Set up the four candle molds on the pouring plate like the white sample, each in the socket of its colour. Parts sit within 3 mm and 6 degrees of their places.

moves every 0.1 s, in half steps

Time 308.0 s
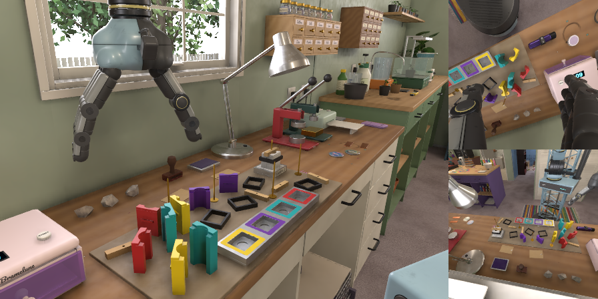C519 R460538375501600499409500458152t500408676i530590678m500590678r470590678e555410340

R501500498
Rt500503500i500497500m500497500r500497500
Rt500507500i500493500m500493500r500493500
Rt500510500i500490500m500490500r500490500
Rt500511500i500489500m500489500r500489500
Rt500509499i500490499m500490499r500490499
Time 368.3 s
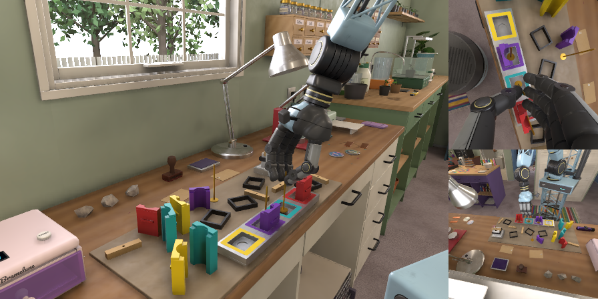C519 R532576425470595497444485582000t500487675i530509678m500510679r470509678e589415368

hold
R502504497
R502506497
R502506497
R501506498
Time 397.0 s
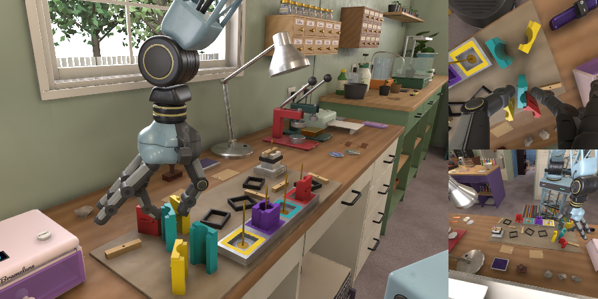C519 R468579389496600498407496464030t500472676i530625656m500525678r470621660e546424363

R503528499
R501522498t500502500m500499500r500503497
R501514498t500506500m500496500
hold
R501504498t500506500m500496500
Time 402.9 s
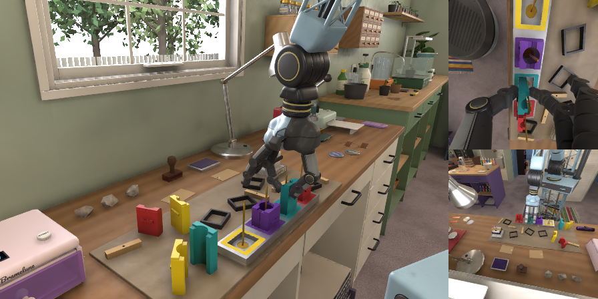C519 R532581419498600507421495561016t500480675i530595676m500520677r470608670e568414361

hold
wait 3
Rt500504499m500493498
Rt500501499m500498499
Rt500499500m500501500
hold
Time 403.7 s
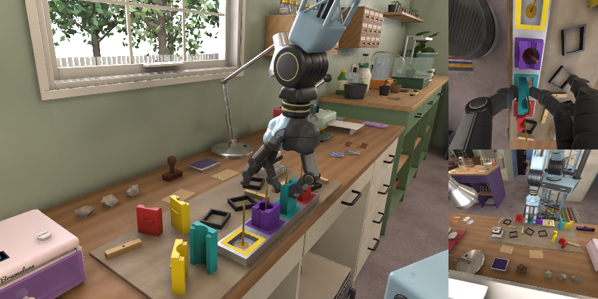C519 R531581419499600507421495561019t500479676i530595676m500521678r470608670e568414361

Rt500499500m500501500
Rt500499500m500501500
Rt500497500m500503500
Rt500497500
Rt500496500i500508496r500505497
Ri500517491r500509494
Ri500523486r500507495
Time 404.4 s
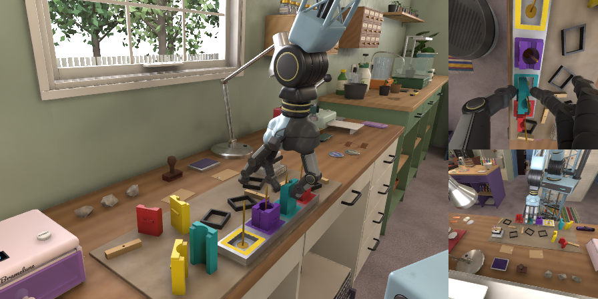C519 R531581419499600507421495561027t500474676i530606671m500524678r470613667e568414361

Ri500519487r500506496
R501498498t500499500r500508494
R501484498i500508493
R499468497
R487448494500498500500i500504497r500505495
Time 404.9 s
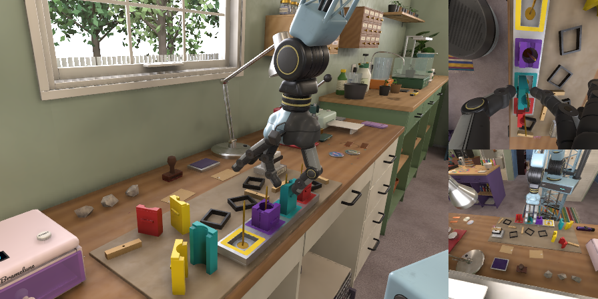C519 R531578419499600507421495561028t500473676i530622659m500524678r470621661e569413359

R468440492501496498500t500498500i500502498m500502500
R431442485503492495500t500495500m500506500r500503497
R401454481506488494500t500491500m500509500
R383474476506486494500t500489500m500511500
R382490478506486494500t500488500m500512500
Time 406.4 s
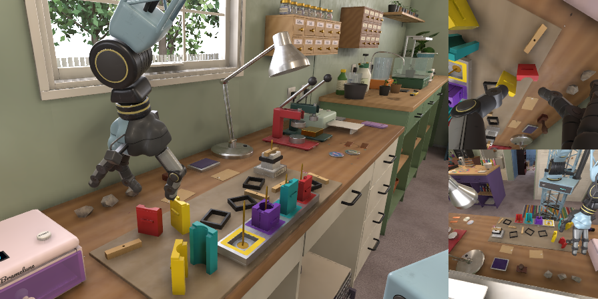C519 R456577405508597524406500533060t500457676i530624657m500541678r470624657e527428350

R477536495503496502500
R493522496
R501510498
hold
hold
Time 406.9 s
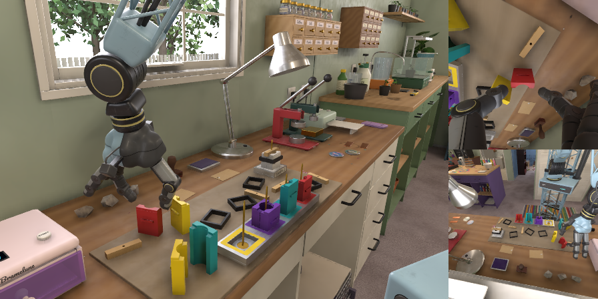C519 R454581405507597525405498532060t500457676i530624657m500541678r470624657e523431350

hold
hold
R503508499
R503518499502500501500
R504532498
R504536498
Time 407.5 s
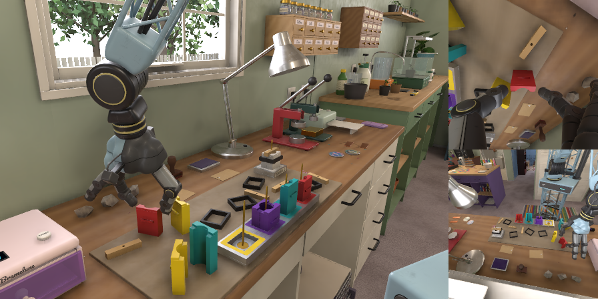C519 R454585405506597525405498532060t500457676i530624657m500541678r470624657e521433350

R501534498
R501526498t500502500m500499500
R501516498t500505500m500495500
R501508498
R501504498t500505500m500495500
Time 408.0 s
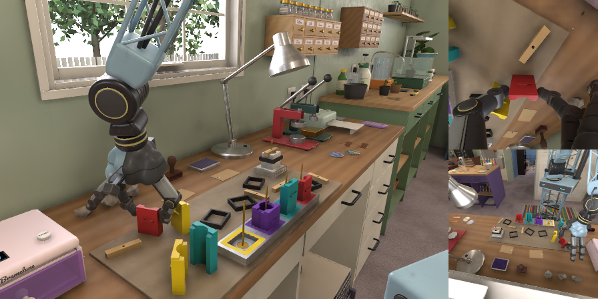C519 R454590405506597525405498532054t500460676i530624657m500538678r470624657e518436351

Rt500505500m500495500
Rt500503499i500499501r500499501
Rt500505499i500495504m500492499r500495504
Ri500493506m500492498r500493506
Rt500506499i500492506m500491498r500492506
Ri500492506r500492506
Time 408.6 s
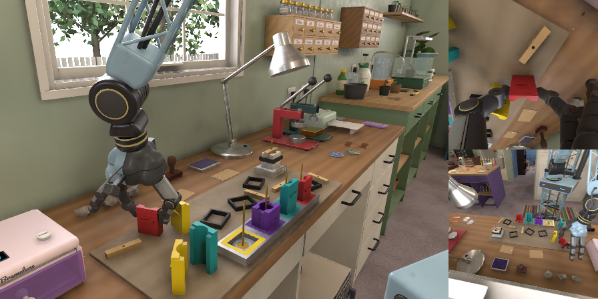C519 R454590405506597525405498532048t500463676i530618662m500534678r470618662e518436351

R501492498i500492506r500492506
R501474498i500492505r500492505
R501450498i500492505r500492505
R503428499i500492505r500492505
R508416503500504500500i500493504r500493504
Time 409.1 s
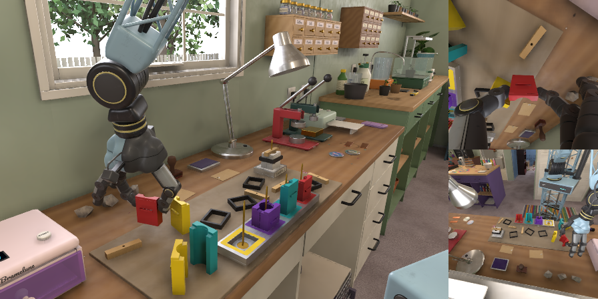C519 R454582405506597525405498532048t500463676i530607670m500534678r470607670e523431349

R521412508500512500500i500493504r500493504
R545422519500528500500i500493504r500493504
R574438532500546500500
R594462542500558500500
R601486546500562500500
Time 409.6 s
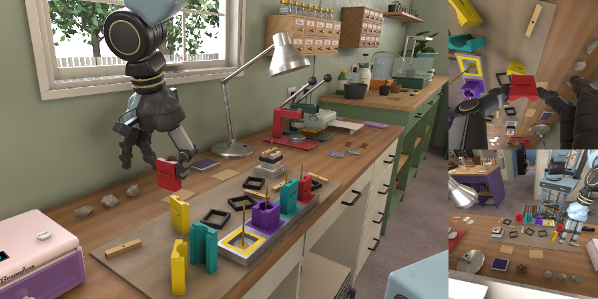C519 R465565410511597524415497553048t500463676i530598675m500534678r470598675e534422346

R601506546498564499500
R602518548498564499500
R602524548500564500500
R603528546501562498500
R602532545501562498500
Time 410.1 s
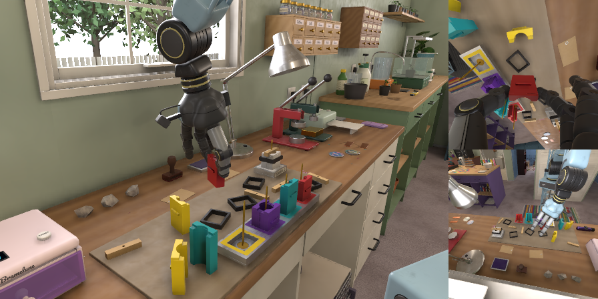C519 R493568423522597513461497592048t500463676i530598675m500534678r470598675e537422351

R601534546500562500500
R602534548500564500500
R604532549500562500500
R603534546500562500500
R603532546500562500500
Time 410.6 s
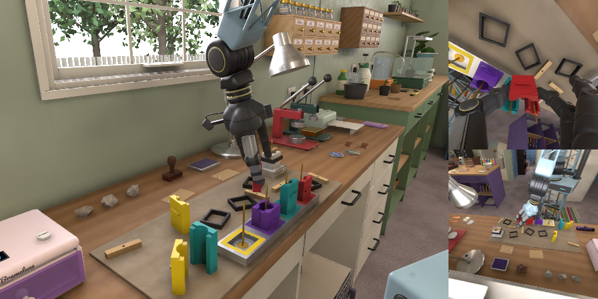C519 R518577435526597498515498599048t500463676i530598675m500534678r470597675e539427362

R605528547500562500500
R603524546500562500500
R591520540502554501500
R565516529502538501500
R534510514501520498500
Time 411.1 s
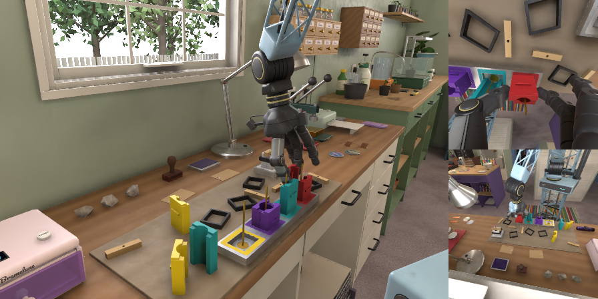C519 R540582445522597487559498581048t500463676i530598675m500534678r470597675e545432374

R514506504501508498500
hold
hold
hold
hold
hold
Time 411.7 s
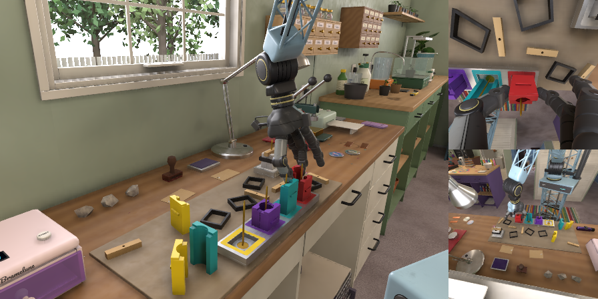C519 R542583446522597486562497579048t500463676i530598675m500534678r470597675e545432375

hold
R503502492
R507504485501500503500
R507506485
R508506491
R505510496
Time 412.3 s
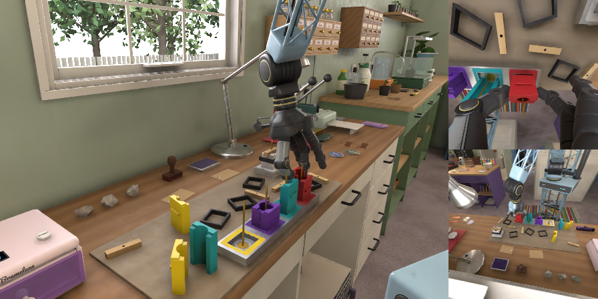C519 R543584444521597486562498579048t500463676i530598675m500534678r470597675e546431374

R502512497
R501512498
R501514498
R501514498
R501512498
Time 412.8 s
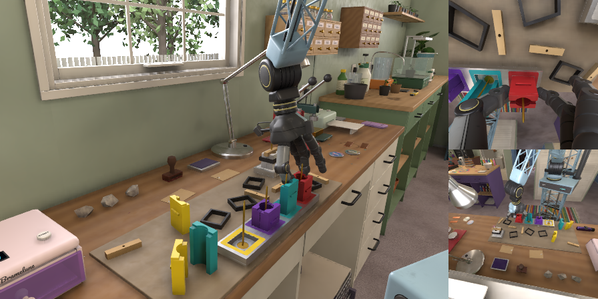C519 R543587444521597486562498579048t500463676i530598675m500534678r470597675e545433376

hold
hold
hold
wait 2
Rt500503499m500496499
R501502498t500501500m500499500
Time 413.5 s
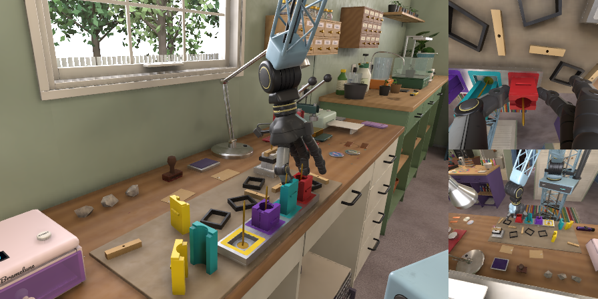C519 R543588444521597486562498579048t500463676i530598675m500534678r470597675e545433376

Rt500499500m500501500
Rt500499500
Rt500498500m500501500
Rm500501500
Rt500495500m500504500
Rt500496500
Ri500509495r500509495
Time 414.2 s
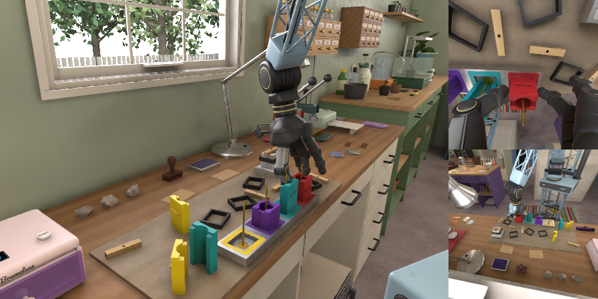C519 R543588444521597486562498579057t500459676i530598675m500539678r470598675e544433376

Ri500516490r500517490
R501500498i500516490r500519489
Ri500515490r500516489
R501490498i500511492r500512491
R501476498i500509493r500508493
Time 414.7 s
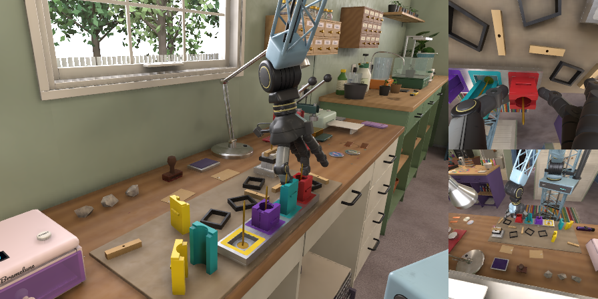C519 R543587444521597486562498579058t500458676i530619661m500540678r470621660e545433376

R501456498i500507495
R501440498
R495424492500496500500t500499500m500501500
R487414480502488501500r500501499
R465412457501474503500
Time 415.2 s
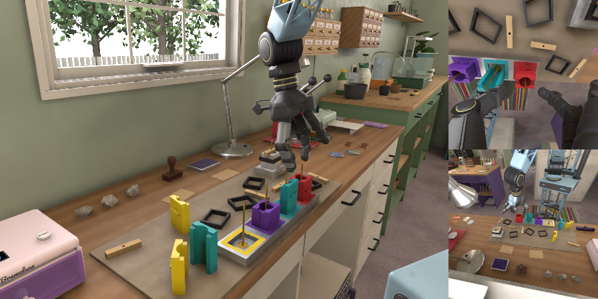C519 R542569442521597488557497582059t500458676i530625657m500540678r470624657e549424367

R445416433501458506500m500501500
R428432415503448507500
R425452408503444507500
R424480410502442508500
R425506413499442509500
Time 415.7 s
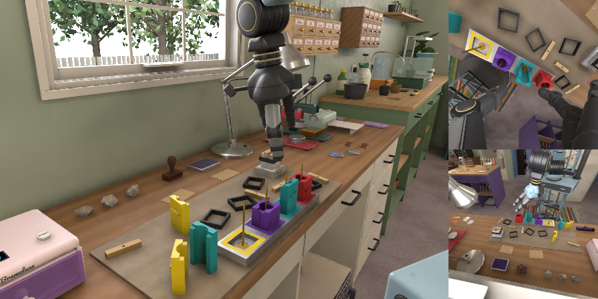C519 R524557421517598500515497599060t500457676i530625657m500541678r470625657e556411346

R426526411499444509500
R426536411499444509500
R426542411499444509500
R426542411498442511500
R426544411496442510500
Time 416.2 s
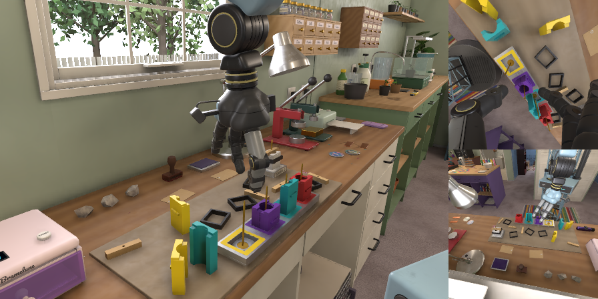C519 R505566400508599506465498594060t500457676i530625657m500541678r470625657e555410340

R428542412496444510500
R426538414495444508500
R425534413495444508500
R436528425493452507500
R456524446494466506500
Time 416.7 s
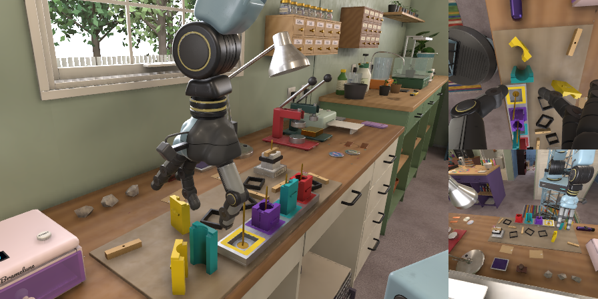C519 R487575379501600504427498568060t500457676i530625657m500541678r470625657e549412340

R476516471495480504500
R490510489
hold
hold
hold
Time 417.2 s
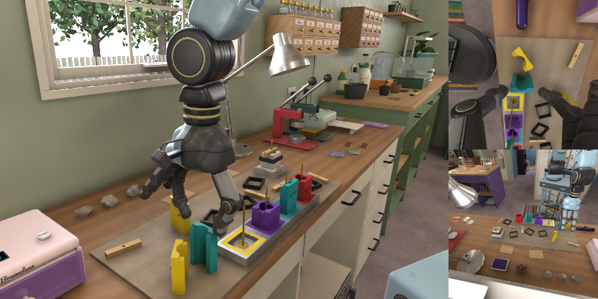C519 R485576377499600502423498564060t500457676i530625657m500541678r470625657e547413342

hold
R501502498
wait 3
R503508499
R506516499
R507526500
R504530500
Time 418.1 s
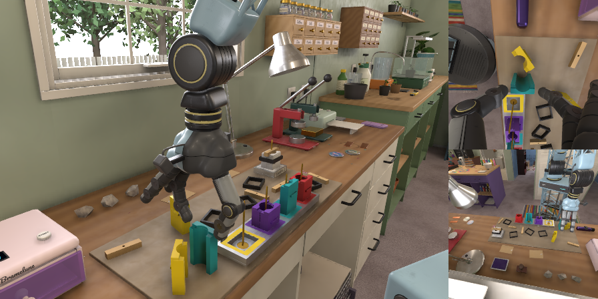C519 R486579377499600502423498564060t500457676i530625657m500541678r470625657e546414343

R503528499
R501522498t500502500m500498500
R502514497t500505500m500495500
hold
R501504498t500505500m500495500
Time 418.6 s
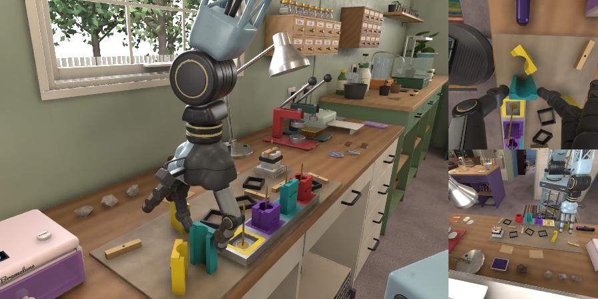C519 R486584377499600502423498564056t500459676i530625657m500538678r470625657e543417345

Rt500505500m500495500
Rt500503499i500499501m500496499r500499501
Rt500505499i500495505m500492498r500494505
R501502498i500493506r500493506
Rt500506499i500492507m500492498r500492506
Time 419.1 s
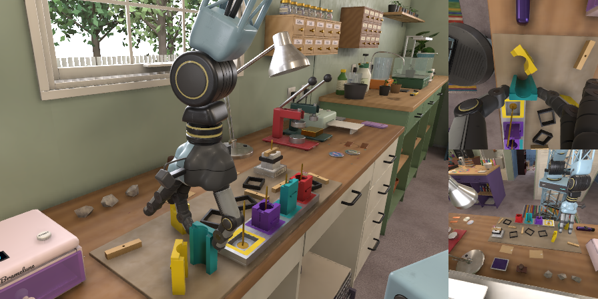C519 R486584377499600502423498564048t500463676i530620661m500534678r470620660e543417345

Ri500491507m500492499r500492506
R501492498r500492506
R501476498t500505499i500495504r500492505
R501454498i500497502r500492505
R501434498r500492505
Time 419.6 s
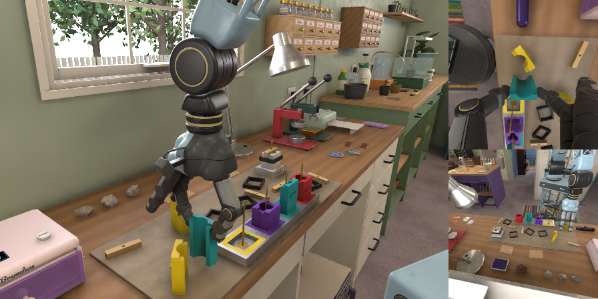C519 R486578377499600502423498564048t500463676i530609669m500534678r470608669e546415344

R504420505500496500500r500492505
R513412513500486500500i500501499r500492504
R529412530500472500500r500493504
R547418549500454500500
R560430563501442498500
